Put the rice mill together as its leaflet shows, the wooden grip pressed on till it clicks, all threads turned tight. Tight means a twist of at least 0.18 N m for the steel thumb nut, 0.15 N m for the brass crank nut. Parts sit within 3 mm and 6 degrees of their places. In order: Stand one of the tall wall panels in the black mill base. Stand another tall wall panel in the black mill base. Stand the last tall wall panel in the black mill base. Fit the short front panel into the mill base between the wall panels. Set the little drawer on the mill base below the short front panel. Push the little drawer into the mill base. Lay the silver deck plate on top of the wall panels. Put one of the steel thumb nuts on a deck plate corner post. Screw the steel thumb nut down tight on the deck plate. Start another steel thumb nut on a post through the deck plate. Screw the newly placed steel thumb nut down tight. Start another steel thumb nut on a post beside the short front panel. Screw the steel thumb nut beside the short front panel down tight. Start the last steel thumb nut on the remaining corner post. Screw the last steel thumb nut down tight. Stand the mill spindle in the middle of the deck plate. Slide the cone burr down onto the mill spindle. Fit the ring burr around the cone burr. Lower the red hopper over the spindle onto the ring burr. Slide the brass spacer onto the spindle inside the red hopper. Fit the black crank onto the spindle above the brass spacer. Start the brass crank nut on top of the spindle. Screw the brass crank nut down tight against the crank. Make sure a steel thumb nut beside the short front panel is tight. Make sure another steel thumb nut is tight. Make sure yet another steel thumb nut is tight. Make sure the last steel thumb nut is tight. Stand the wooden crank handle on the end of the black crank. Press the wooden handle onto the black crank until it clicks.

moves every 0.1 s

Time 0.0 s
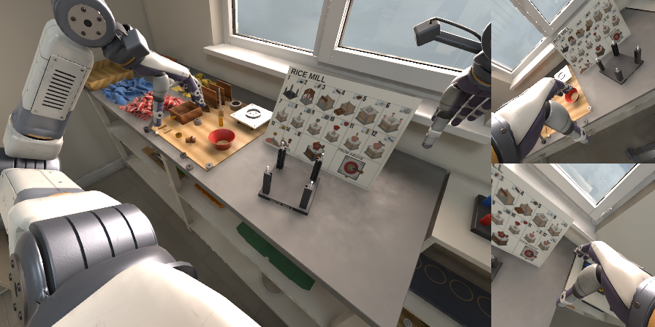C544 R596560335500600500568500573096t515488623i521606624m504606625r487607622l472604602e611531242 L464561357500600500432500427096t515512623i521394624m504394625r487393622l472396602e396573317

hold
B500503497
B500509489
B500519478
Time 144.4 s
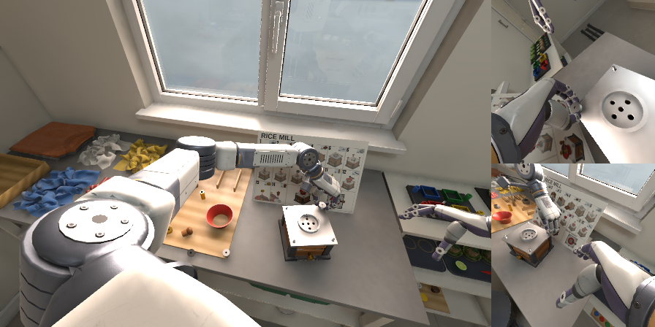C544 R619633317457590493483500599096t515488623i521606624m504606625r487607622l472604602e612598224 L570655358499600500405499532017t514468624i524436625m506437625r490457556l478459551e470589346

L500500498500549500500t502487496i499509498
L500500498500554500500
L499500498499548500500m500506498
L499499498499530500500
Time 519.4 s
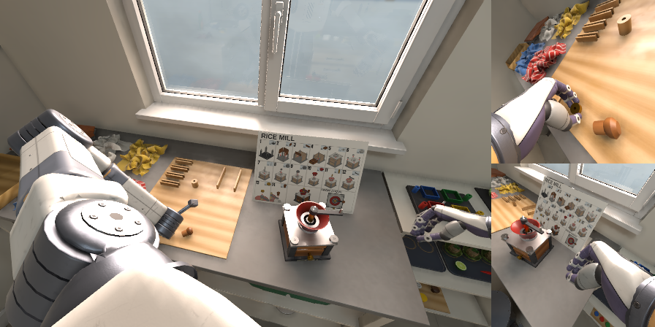C544 R619633317457590493483500599002t515538624i521555626m504555626r488556622l473558609e612598224 L429683349500600500572500431018t515471624i524437625m506439625r490460564l479460557e406564332

Li499508498r500500497
Lt501488497l500500498
Lr500500497l500500498
Lt501487497l500500498
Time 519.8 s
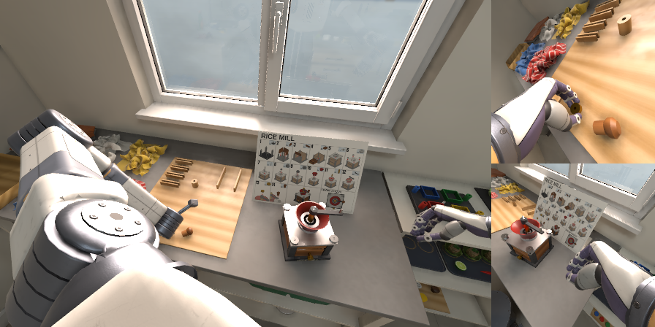C544 R619633317457590493483500599002t515538624i521555626m504555626r488556622l473558609e612598224 L429683349500600500572501431017t515471624i524437625m506439625r490460561l479460555e406564332

R497501501502499500500 L501492500r500499497l500499498
R491502501506497500500 L503478500t502486496m500505498l500499498
R483503502511495500500 L514468500500501500500i498508498m500506498
R477504503515493500500 L532467498500503500500i498509498r499499499l500499499
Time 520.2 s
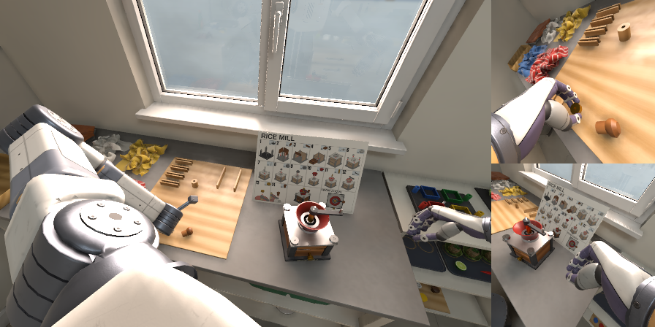C544 R616633318457590497480493598002t515538624i521555626m504555626r488556622l473558609e611600222 L430676349499600500572501431017t515470624i524437626m506439625r490459558l479459552e404560330

R473506504517492500500 L550471497500506500500t502485496i498510497
R473507505518492500500 L557475497499507500500t502484495m499507497r500499499l500499499
R472507506518491500500 L560476498500507500500r500499499e517511516
R472507506518491501500 L560476497500507500500e523512519
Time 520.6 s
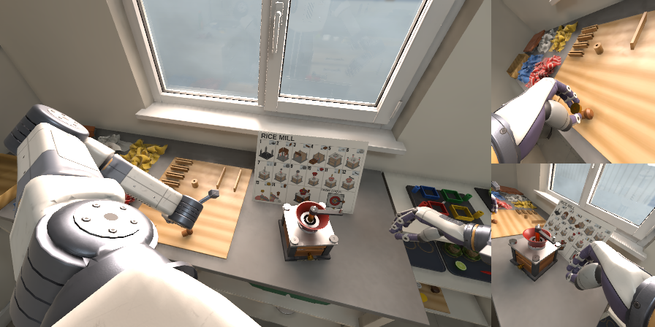C544 R605635320457589514470472591002t515538624i521555626m504555626r488556622l473558609e605609218 L450666348500600500566500425017t515470624i524437626m506439625r490458556l478458551e407562333

R472507505518491501500 L559476497500507500500
R472507505519491501500 L559477496500507500500
R472507505519491500500 L559477497500507500500
R472507506518492500500 L559477497500507499500
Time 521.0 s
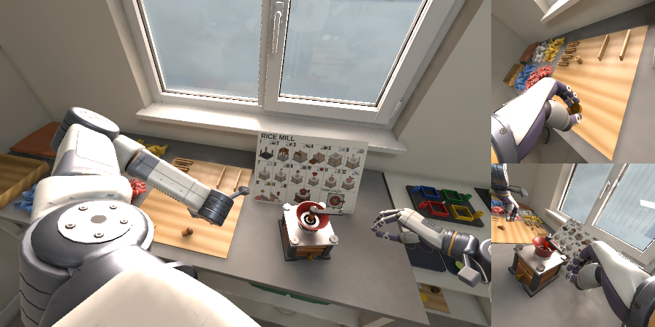C544 R595638323454584530460450577002t515538624i521555626m504555626r488556622l473558609e598616217 L473656346499600500559501419017t515470624i524437626m506439625r490458556l478458551e419568341

R473508505518492500500 L559477498500507500500e543511521
R473507505518491500500 L558477497500507500500e547508520
R474507505517491500500 L558477497500507500500e549504519
R475506506516492500500 L559477497500507500500
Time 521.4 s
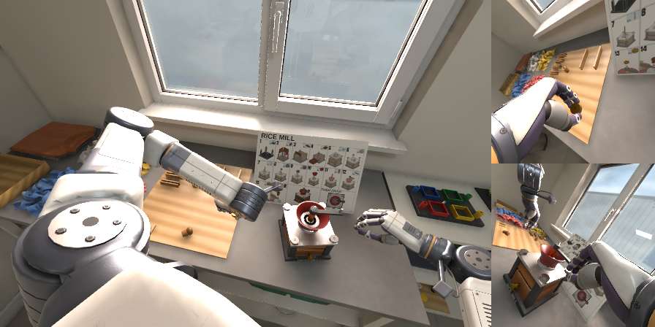C544 R584640325450575543452435558002t515538624i521555626m504555626r488556622l473558609e591621219 L495647345500600500551500414017t515470624i524437626m506439625r490458556l478458551e436571348

R479506506512495500500 L560477497500507500500
R483505507507497500500 L559476497500507500500
R486504508 L559476497499507499500
R487503509501499500500 L559476497500507499500e552494505
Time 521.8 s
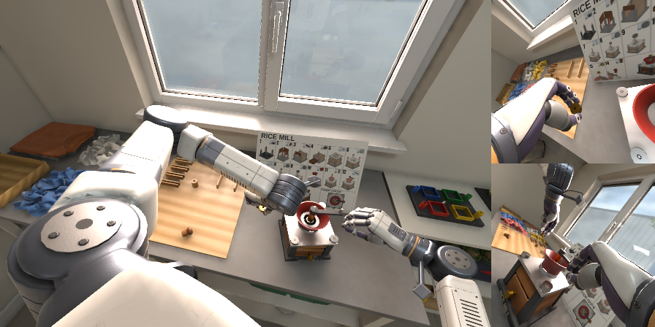C544 R577642328448570549449429548002t515538624i521555626m504555626r488556622l473558609e586623221 L515639344499600500544501410017t515470624i524437626m506439625r490458556l478458551e455572352

R490503508 L559477496500507500500e557482504
R495502504 L559477497500507500500t501484495m500506498r500499500e558470502
L559477497500507500500e557464498
L558476497500507499500e554467493
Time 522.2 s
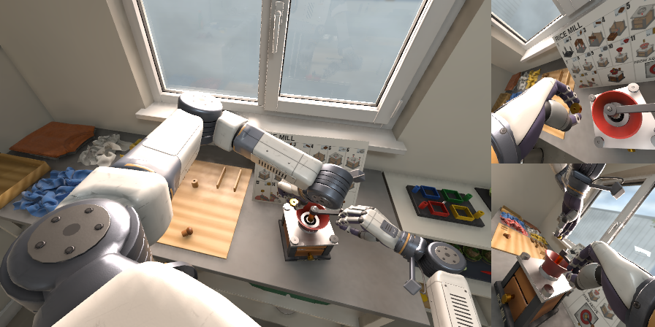C544 R574642330448570549449428547002t515538624i521555626m504555626r488556622l473558609e584623223 L541630342500600500535500406017t514470624i524437626m506439625r490457556l478458551e477563353

R500499500 L548486497500506499500e541481492
L531504498e526499493
L513515500
L503513501500501500500
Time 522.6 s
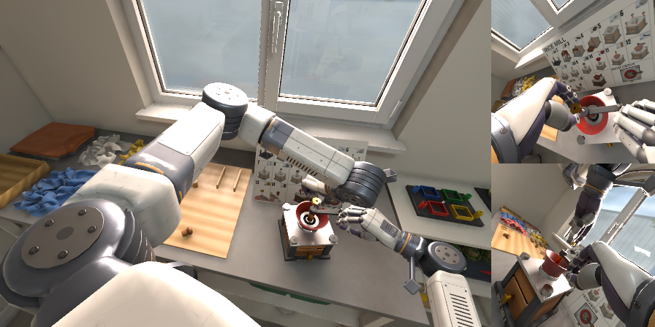C544 R574642331448570549449428547002t515538624i521555626m504555626r488556622l473558609e584623223 L554629342500600500530500404017t513470624i524437626m506439625r490457556l478458551e489559350

hold
hold
hold
hold
